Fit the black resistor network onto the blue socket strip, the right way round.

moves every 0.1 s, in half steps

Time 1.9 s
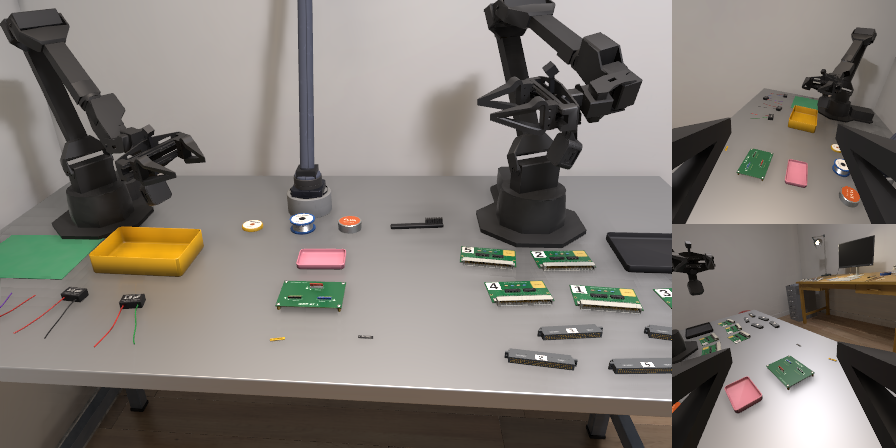C527 R435579476584509447446507416066 L554552453400508495494486599066

R502488498497500496500 L500492498498500500484
L493500495498492500500
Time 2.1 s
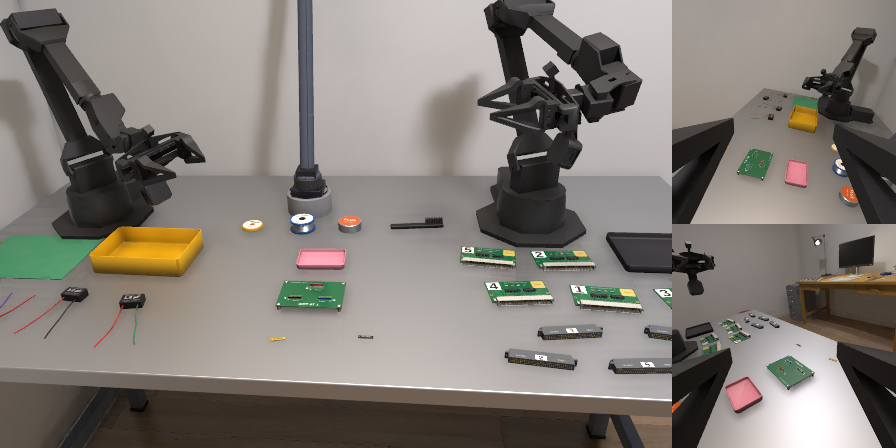C527 R435579476584509447447507416066 L554552453400508495494486599058

L484512488502480498500
L460540475509464495500
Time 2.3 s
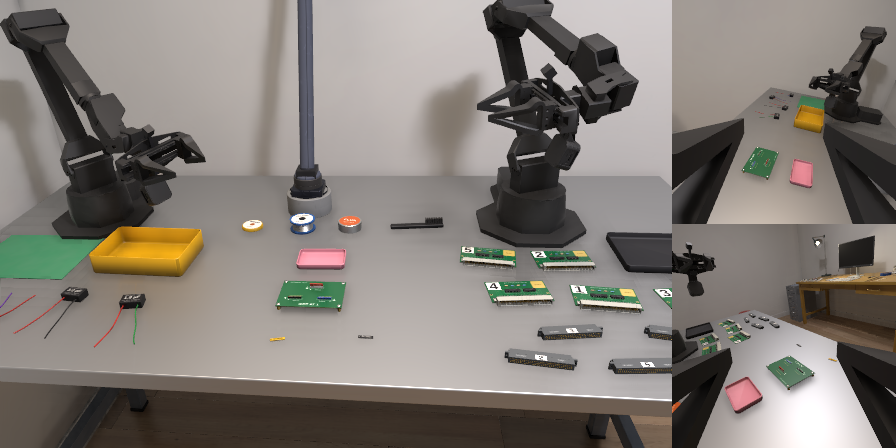C527 R435579476584509447447507416066 L553554451401509489488485598050

L436570458521450489500
L418594446532442486500
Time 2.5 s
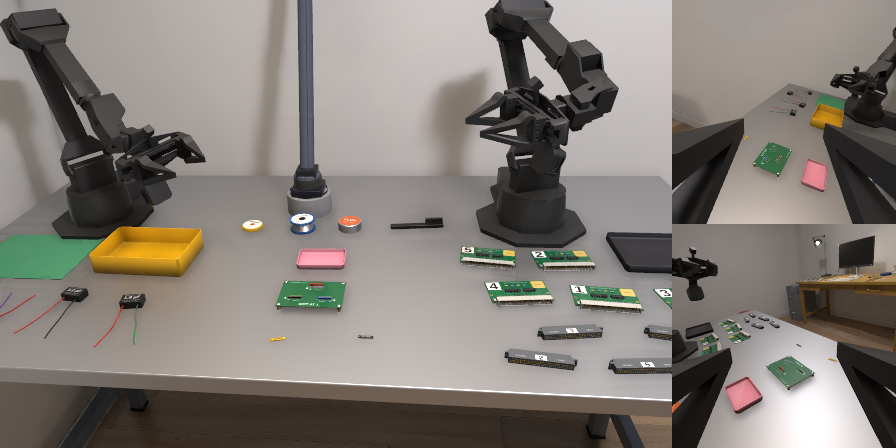C527 R435579476584509447447507416066 L548560448404514476473480594050

L409606439542442480500
L409610435545442474500
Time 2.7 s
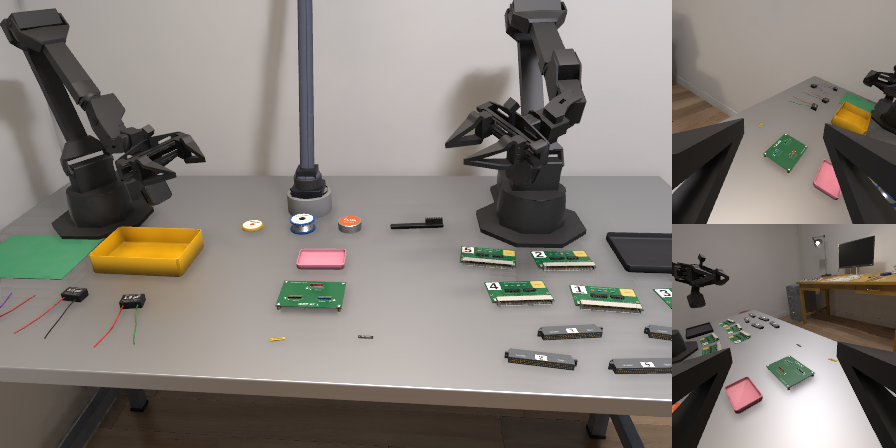C527 R435579476584509447447507416066 L540569443410523463458471586050

L408612431546442466500
L413612433539442461500
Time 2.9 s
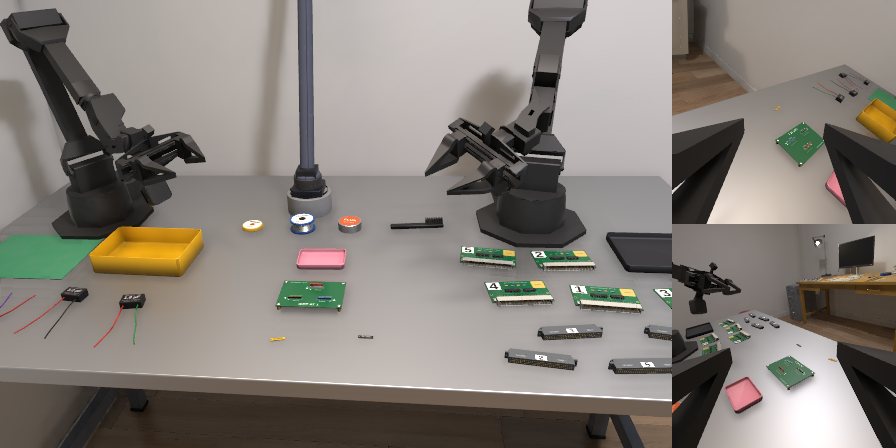C527 R435579476584509447447507416066 L533579438419538455442465574050

L417598432529442456500
L419592432522438453500
